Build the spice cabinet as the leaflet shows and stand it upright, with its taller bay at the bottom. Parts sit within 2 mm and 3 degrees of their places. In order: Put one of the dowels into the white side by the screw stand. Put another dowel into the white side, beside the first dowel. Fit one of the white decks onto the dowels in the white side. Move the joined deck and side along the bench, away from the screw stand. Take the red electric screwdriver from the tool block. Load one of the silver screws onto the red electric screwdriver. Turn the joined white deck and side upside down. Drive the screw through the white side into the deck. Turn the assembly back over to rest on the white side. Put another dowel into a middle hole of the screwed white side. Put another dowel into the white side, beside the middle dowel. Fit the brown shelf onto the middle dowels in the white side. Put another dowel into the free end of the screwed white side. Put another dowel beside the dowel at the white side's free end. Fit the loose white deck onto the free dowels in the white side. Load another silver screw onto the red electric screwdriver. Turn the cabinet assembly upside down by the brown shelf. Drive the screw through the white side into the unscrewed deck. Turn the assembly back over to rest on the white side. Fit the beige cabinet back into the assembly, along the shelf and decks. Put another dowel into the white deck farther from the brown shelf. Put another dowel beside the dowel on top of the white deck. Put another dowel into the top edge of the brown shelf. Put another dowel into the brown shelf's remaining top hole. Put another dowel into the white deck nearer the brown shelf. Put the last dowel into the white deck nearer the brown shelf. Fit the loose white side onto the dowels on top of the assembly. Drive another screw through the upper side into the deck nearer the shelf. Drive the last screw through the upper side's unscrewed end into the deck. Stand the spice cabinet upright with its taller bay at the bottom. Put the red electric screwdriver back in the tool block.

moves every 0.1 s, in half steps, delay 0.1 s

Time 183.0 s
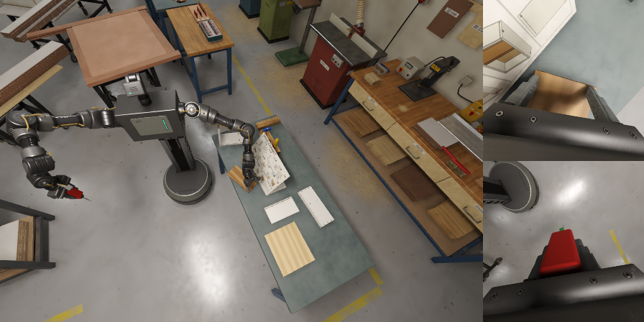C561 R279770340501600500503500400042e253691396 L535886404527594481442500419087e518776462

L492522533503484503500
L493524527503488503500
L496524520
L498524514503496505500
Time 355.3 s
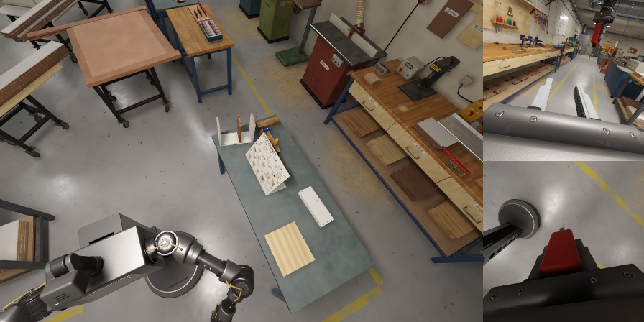C561 R334767101500600499479499402042e285691145 L447798154432501427427501568040e513760249

B500500575
B500500569
B500500562
B500500553
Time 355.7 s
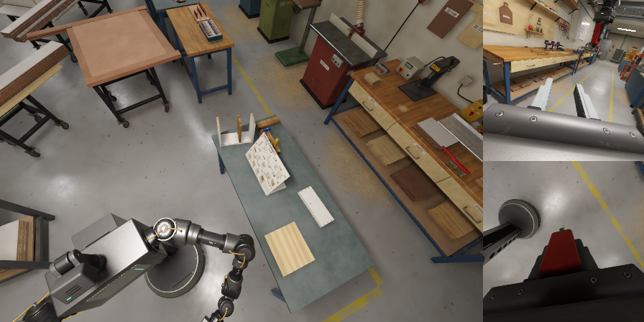C561 R366767099500600499498499400042e310691133 L466798173447501415415501553040e512760280

L497500500 B500500544
R494498500 L496500499 B500500533
B500500522
L497498497 B500500511
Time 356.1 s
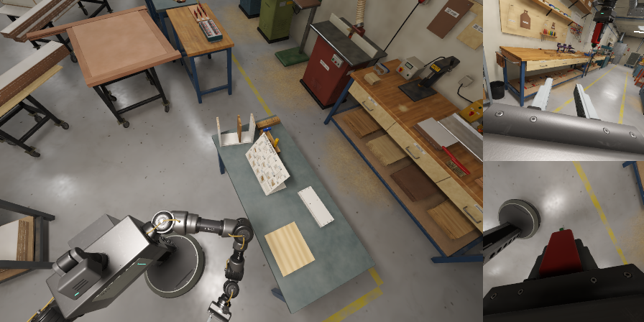C561 R380767100500600499506499400042e324691128 L473798182454501411411501546040e510760296

R496498498 L497498497
hold
hold
hold
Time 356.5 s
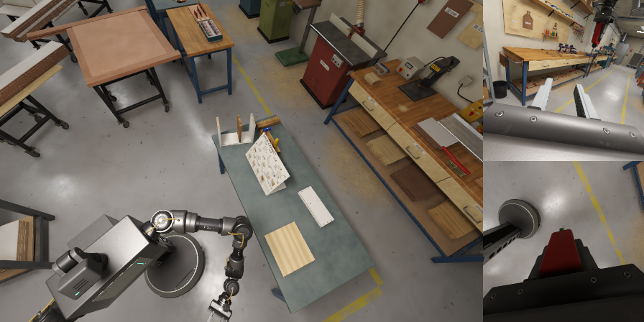C561 R380767100500600499507499400042e324691128 L473798182455501411411501545040e510760296

R500496503
hold
hold
hold
L521504499505490509500
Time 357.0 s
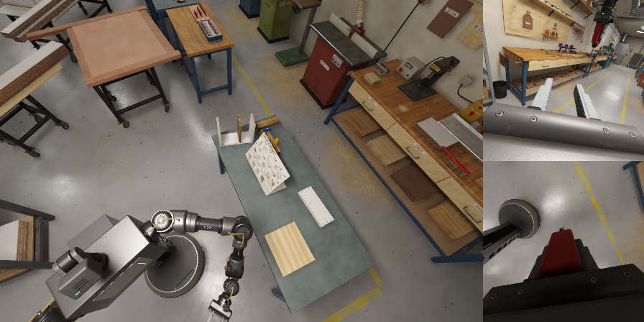C561 R380767100500600499507499400042e324691128 L473798182455501411411501545040e510760296

L544508497512478519500
L567514498519468529500
L578516498522462535500
L585520497524458537500
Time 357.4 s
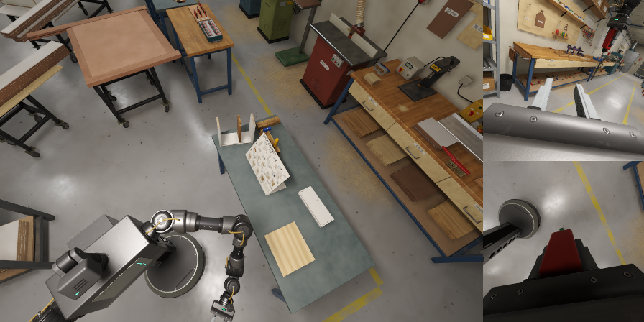C561 R380767100500600499507499400042e324691128 L482800182468504405406484531040e510762300

L585522499522456537500
L585526505522454537500e500498514
L583532512519454537500e500498514
L586534521516454537500e500500514
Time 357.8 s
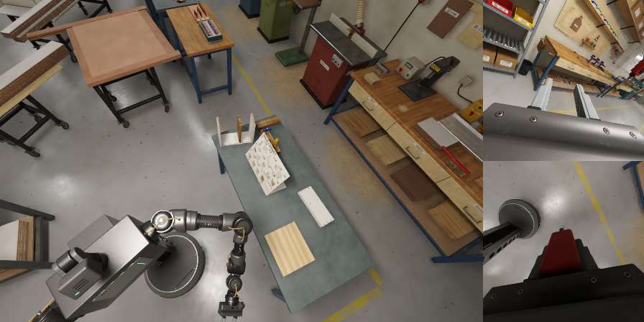C561 R380767100500600499507499400042e324691128 L499805182496514401409458498040e510762304

L584542528512452536506e498510516
L587546533509450536500e497514514
L582550538508450534517
L582552546506450533500
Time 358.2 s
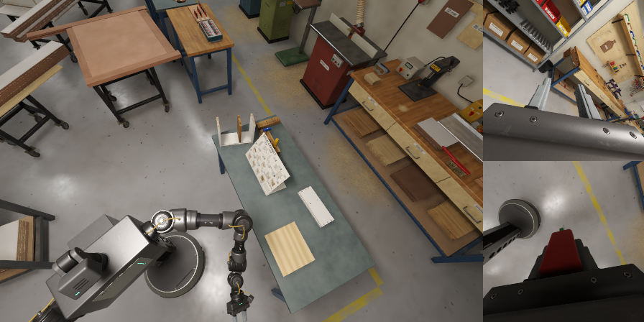C561 R380767100500600499507499400042e324691128 L516813187523524406429438467053e509764307

L578552553505448531511
L576552560501446530500
L573554566496446528511e494524511
L572554573495446527500e494522511
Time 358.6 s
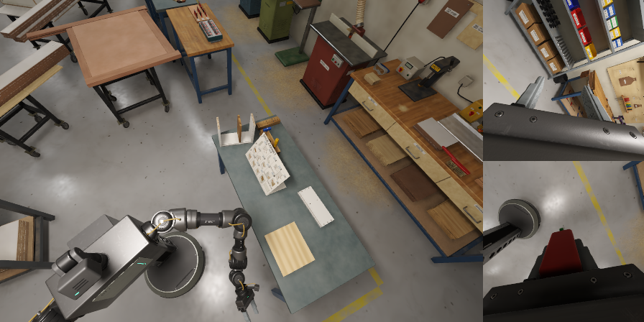C561 R380767100500600499507499400042e324691128 L532823198548533419459427446075e508769310

L567554580494444522511e493522515
L563552584492444521500e491528514
L560554589490442518511e490532512
L554550595487442515500e488532514
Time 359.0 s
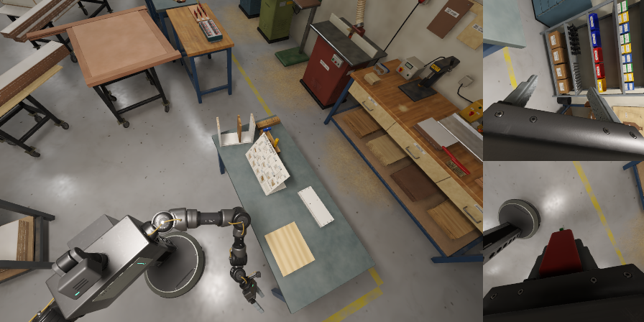C561 R380767100500600499507499400042e324691128 L545834213569539439494420441097e506774313

L548550600487442512509e487536512
L544548604486442508500e486536511
L539548609484442504500e486538508
L532548613483442500500e484540504
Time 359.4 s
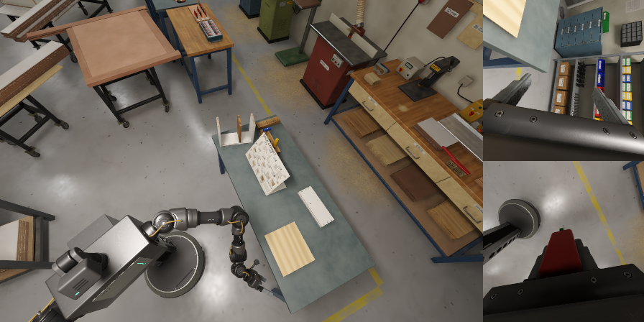C561 R380767100500600499507499400042e324691128 L556845236587540470524414455110e503780315

L528548614480442497500e484540498
L522550617480442494500
L515552621481444488500
L508552622482444484500
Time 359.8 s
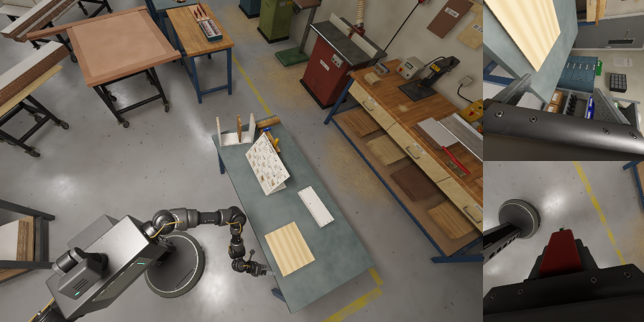C561 R380767100500600499507499400042e324691128 L560855259594535501534408479110e500789315

L502552619481446480500
L498552615481448480500
L496548606484454480500
L493540586488462484500
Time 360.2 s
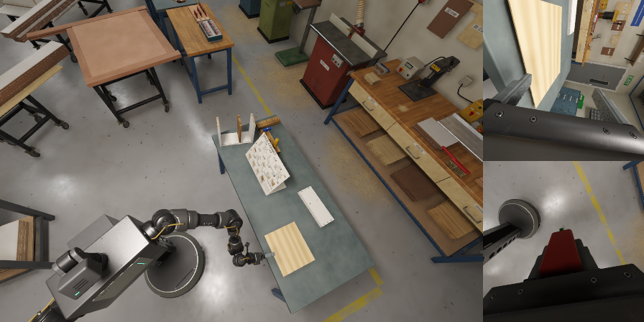C561 R380767100500600499507499400042e324691128 L561865282592524530525403502110e494800313

L495528562492472488500
L496514534496484493500
hold
L500500500
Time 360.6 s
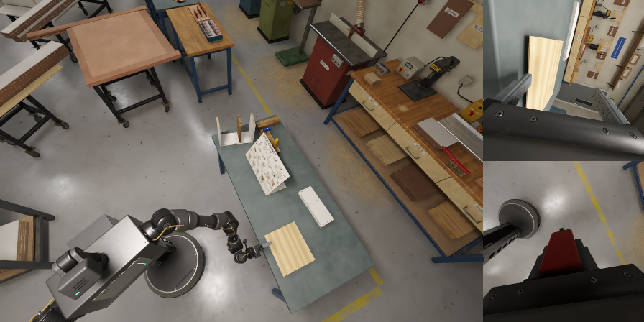C561 R380767100500600499507499400042e324691128 L560869291589520541519402508110e490805312

hold
hold
L506510500
L511522503499500501500
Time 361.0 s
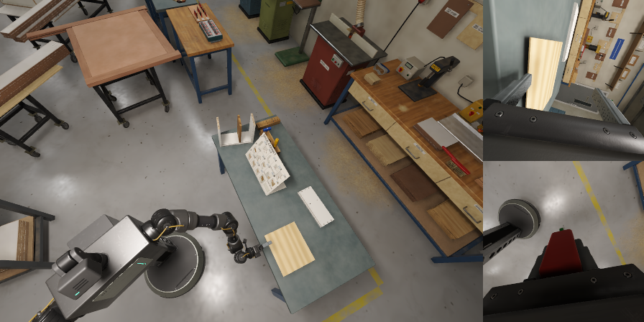C561 R380767100500600499507499400042e324691128 L560869290589520541519402508110e490806312

L514528506
L514524506
L508516503500502500500
hold
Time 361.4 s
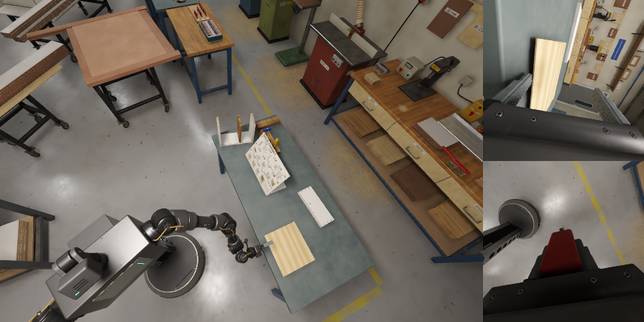C561 R380767100500600499507499400042e324691128 L563874291589521541519402509110e487810311

hold
hold
L499502501
L499506501
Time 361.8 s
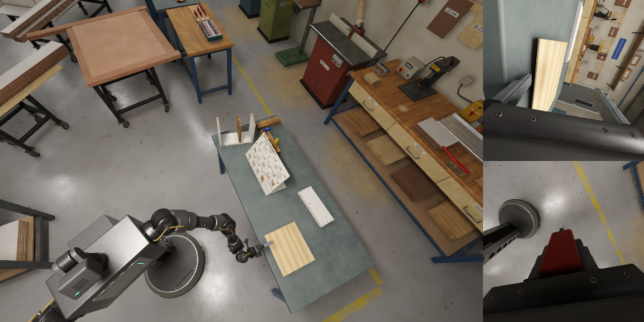C561 R380767100500600499507499400042e324691128 L563875291589521541519402509110e487810311

L499510501
L500510500
L500500500
hold
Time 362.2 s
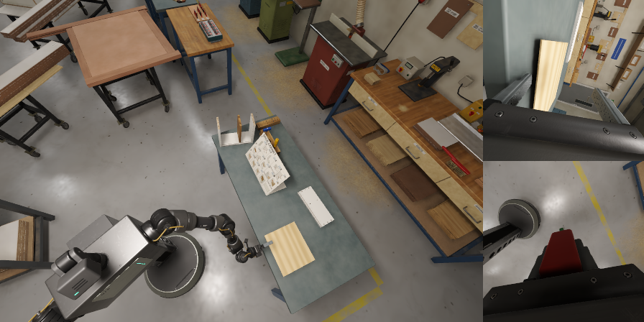C561 R379767100501600499507499400042e324691128 L563875291589520540519402508110e486811310

hold
hold
L501500501
hold
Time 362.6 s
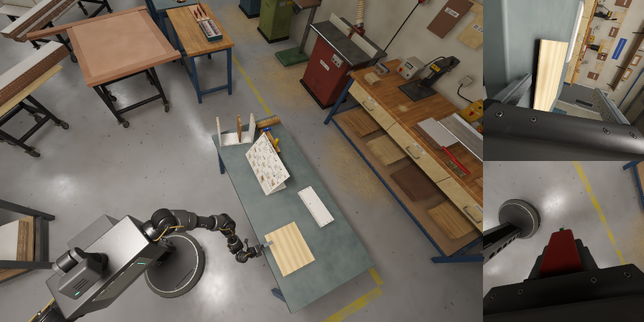C561 R380767100500600499507499400042e324691128 L563875291589521540519402509110e486810311

L503500503
L507502504
L511504506
L515504507
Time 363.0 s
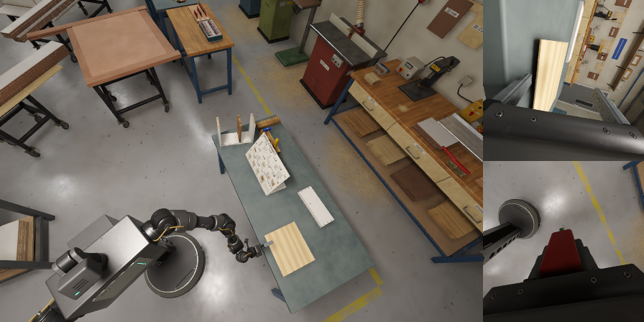C561 R379767100500600499507499400042e324691128 L563875292589521540520402509110e486810311

L521504510
L522504512
L519504512
L519504512
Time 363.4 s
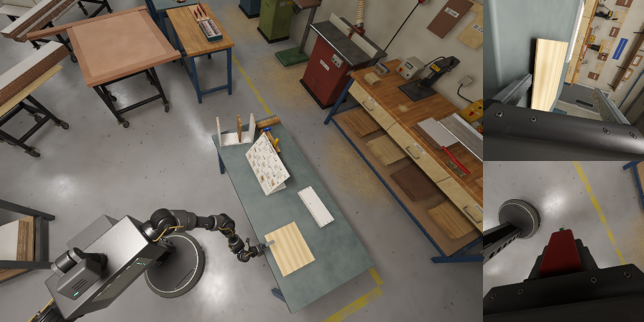C561 R379767100500600499507499400042e324691128 L566875293589522540520402509109e486811311

L515504507
L513504507
L508504506500500500460
L507504504500500497460
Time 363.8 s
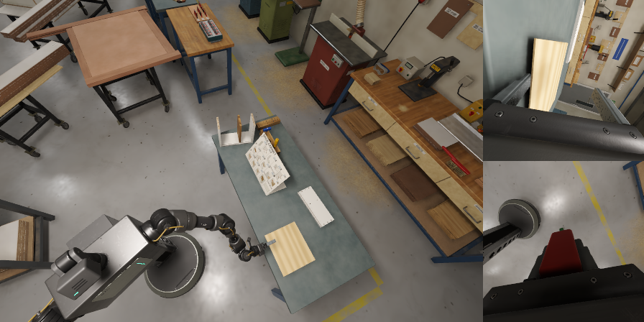C561 R379767100500600499507499400042e324691128 L568875293589522540520403509109e486811312

L507504504500500497460
L500500500500500497460
L497496500500500500460
L497498500500500500460
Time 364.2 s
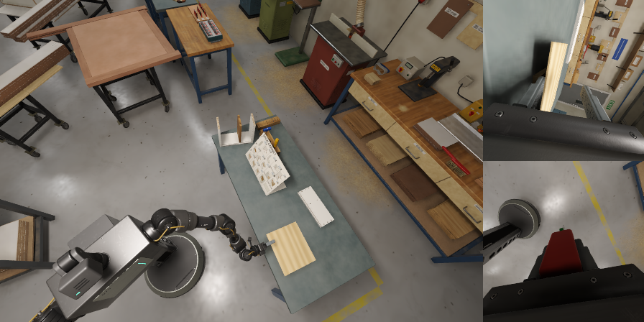C561 R380767100500600499507499400042e324691128 L569876294589521540519402509051e485811311

L499498501500500500460
L500500500500500500464
hold
hold
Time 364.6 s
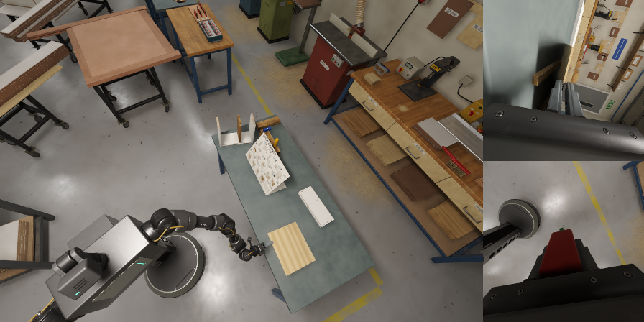C561 R380767100500600499507499400042e324691128 L569876294589521540519402509003e486811311

L499500501
hold
hold
hold
L500472500
